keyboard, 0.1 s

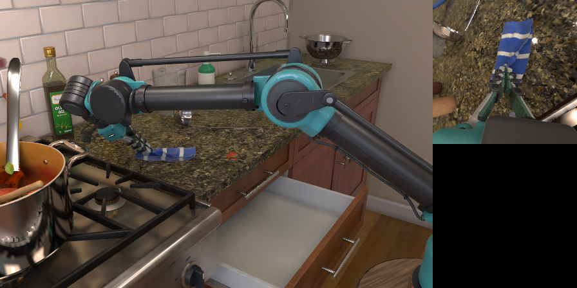R -202 474 1083, 46 73 50, 9 52 -85, 2. Camera 1414, 0 39 92, 100 0 0

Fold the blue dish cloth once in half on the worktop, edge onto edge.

> r2 w2 z16
